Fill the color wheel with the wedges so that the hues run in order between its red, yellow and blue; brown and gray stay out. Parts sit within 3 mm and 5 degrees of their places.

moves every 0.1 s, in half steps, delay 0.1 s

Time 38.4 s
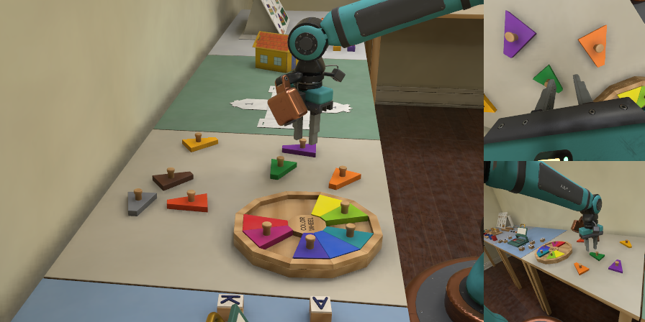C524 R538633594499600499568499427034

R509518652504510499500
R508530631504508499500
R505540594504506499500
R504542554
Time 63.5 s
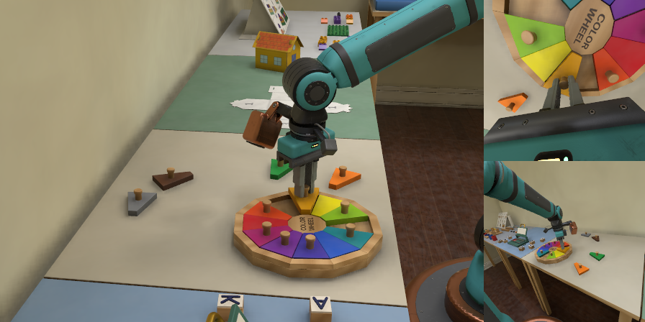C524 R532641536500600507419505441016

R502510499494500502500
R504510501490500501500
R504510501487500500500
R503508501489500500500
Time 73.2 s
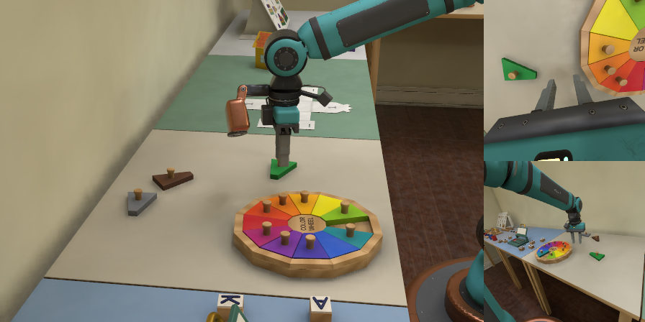C524 R522633569500600499511499401034

R506516650
R505528628
R505538592
R504542554502498499500
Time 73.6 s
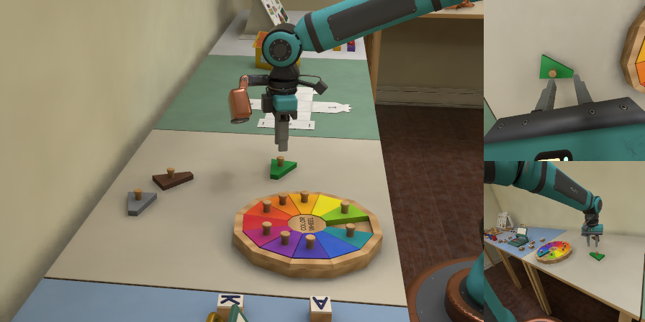C524 R523637589500600499512499401034

R502534525
R503522508
hold
R502502499
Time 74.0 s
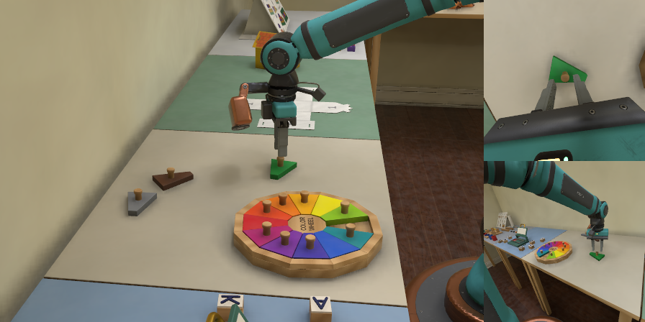C524 R523642592500600499513499401034

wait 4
R501498497
hold
hold
hold
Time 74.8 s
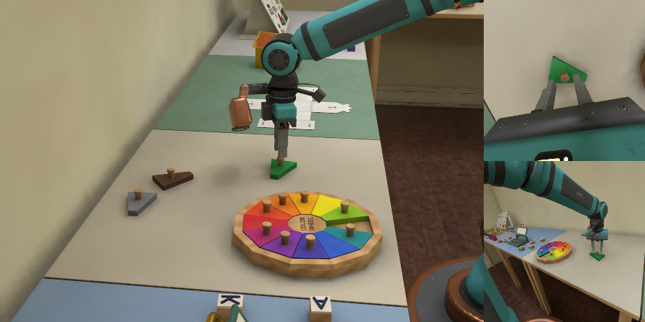C524 R523642591500600500513500401034

R502510499
R502522499
R502534499
R502534499
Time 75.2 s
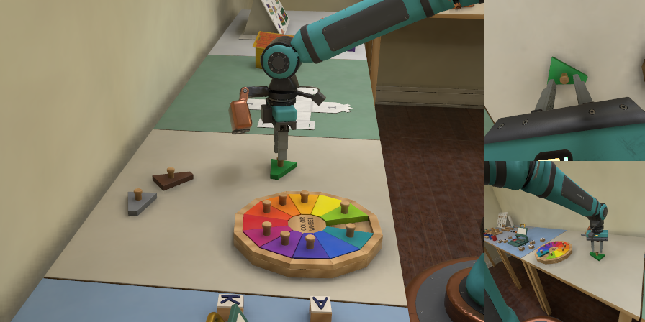C524 R523645591500600500513500401034

R502526499
R502516499501500502466
hold
hold
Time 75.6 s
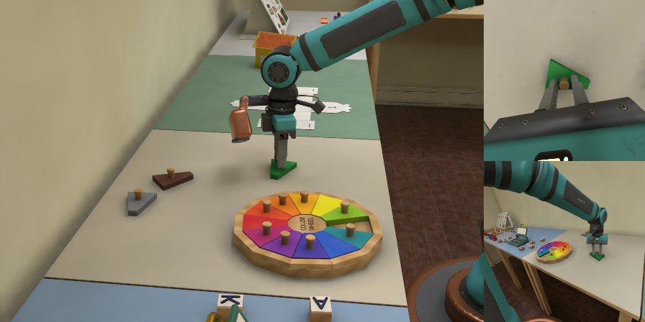C524 R523649591500600500513500401017

R500498500500500500500
R500494500
R500474500
R503446497
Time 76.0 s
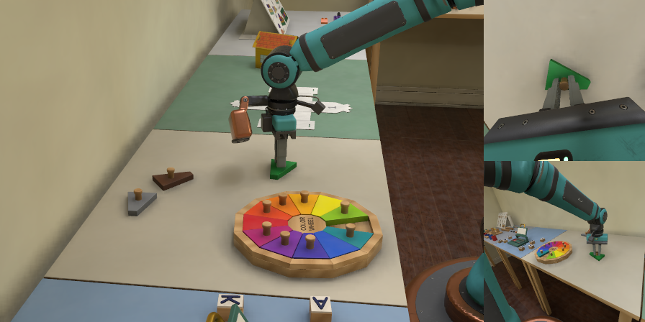C524 R523649591500600500513500401016

R509418484500508500500
R517408464499518498500
R532424423501536497500
R548452383501554496500
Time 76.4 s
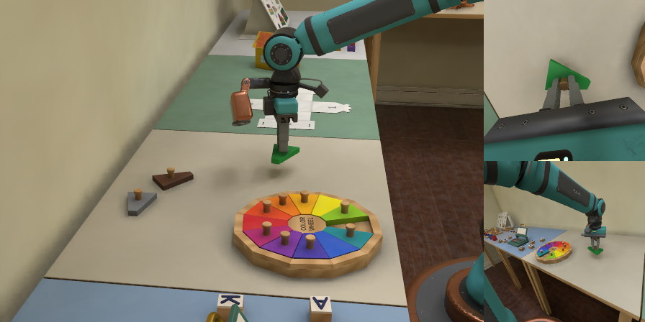C524 R525635586500600500504500400016

R561478355501566496500
R566492345500572494500
R566496343500572494500
R565498341502574493500
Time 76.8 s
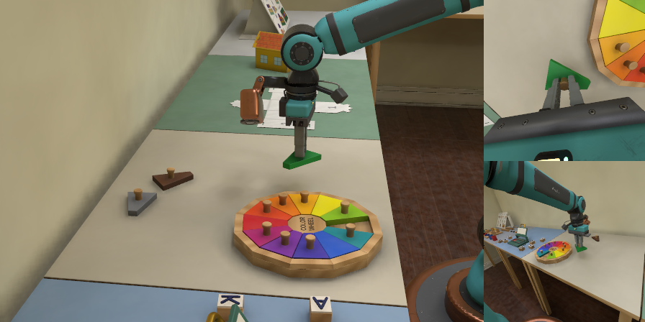C524 R535632561503600500465502406016

R565498341502574495500
R565498341502574495500
R566498343503572497500
R563500348503570497500
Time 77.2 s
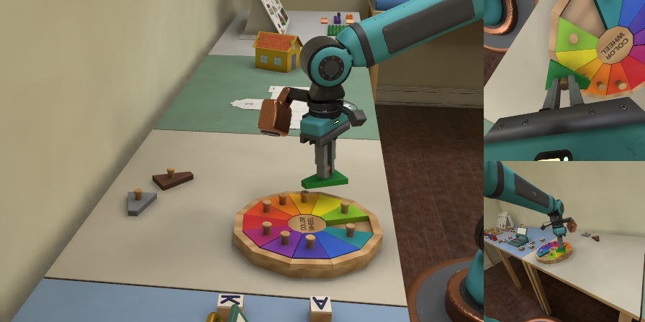C524 R545632534506600501429505430016

R556508366501562497500
R544518391499552498500
R528528431499532498500
R515534465500516500500
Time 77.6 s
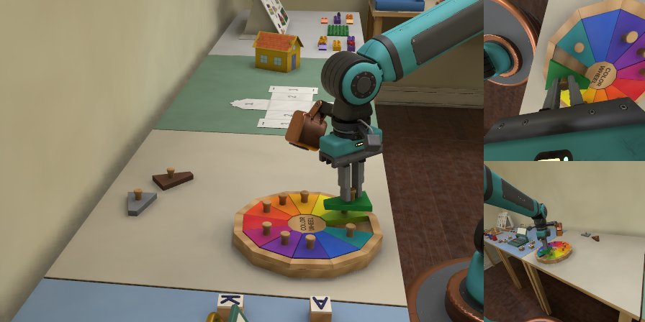C524 R553635515507600500411506456016

R506528487500506500500
R503518497
hold
hold
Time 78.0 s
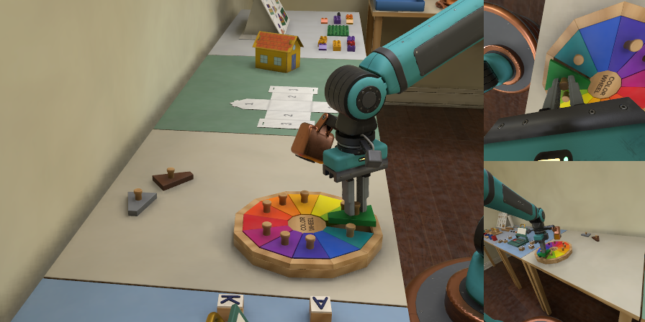C524 R554639513507600500409507458016

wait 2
R501502502
R498508501
R498510501
R498512501
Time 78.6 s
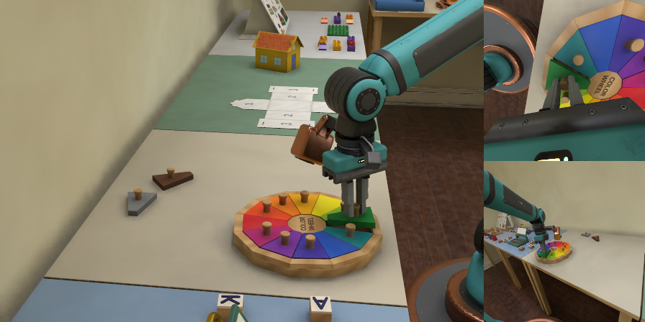C524 R553640513507600500409507458016

R498510501
R498510501
R500510500499500504500
R503510501501500508500
